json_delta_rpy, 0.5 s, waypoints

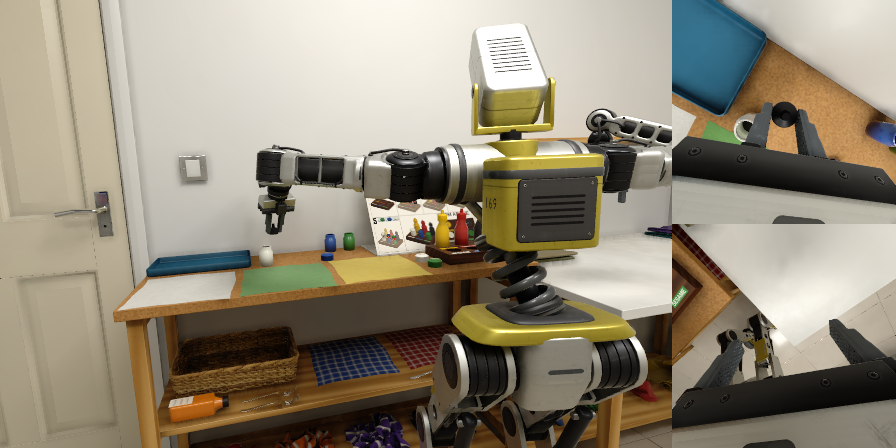R 260 -360 192, 0 0 -100, -26 -97 0, 110. L 506 565 111, 35 20 -92, 50 -87 0, 30. Base. Camera -730 395 301, 99 -3 -15, -4 -100 -4

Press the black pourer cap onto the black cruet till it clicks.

{"right": {"position": {"x": 0.0, "y": 0.0, "z": 0.1}}, "left": {"position": {"x": -30.2, "y": -96.3, "z": 19.6}, "rotation": {"roll": -1.0, "pitch": 1.4, "yaw": -3.8}, "grip": 0.18}}
